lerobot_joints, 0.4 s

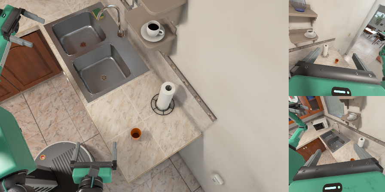R joints 87 69 -26 114 -58 79 3, 437 -277 756, 45 77 -44, 86 -52 -2, 110. L joints 95 51 -23 118 -84 88 34, 445 215 812, 67 -65 -35, -67 -74 7, 110. Torso joints 873. Camera 471 -452 1519, 25 30 -92, 84 -54 5
{"right_j1.pos": 86.5, "right_j2.pos": 68.5, "right_j3.pos": -26.4, "right_j4.pos": 114.4, "right_j5.pos": -58.4, "right_j6.pos": 79.4, "right_j7.pos": 3.3, "right_grip.pos": 100, "left_j1.pos": 94.8, "left_j2.pos": 50.9, "left_j3.pos": -22.6, "left_j4.pos": 118.4, "left_j5.pos": -84.4, "left_j6.pos": 88.4, "left_j7.pos": 33.9, "left_grip.pos": 100, "t1.pos": 872.8}

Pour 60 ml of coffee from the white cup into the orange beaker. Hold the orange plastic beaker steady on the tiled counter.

{"right_j1.pos": 69.4, "right_j2.pos": 79.6, "right_j3.pos": -26.5, "right_j4.pos": 126.4, "right_j5.pos": -64.2, "right_j6.pos": 62.1, "right_j7.pos": 1.7, "right_grip.pos": 100, "left_j1.pos": 89.2, "left_j2.pos": 50.2, "left_j3.pos": -27.1, "left_j4.pos": 117.7, "left_j5.pos": -94.3, "left_j6.pos": 84.3, "left_j7.pos": 31.6, "left_grip.pos": 100, "t1.pos": 872.9}
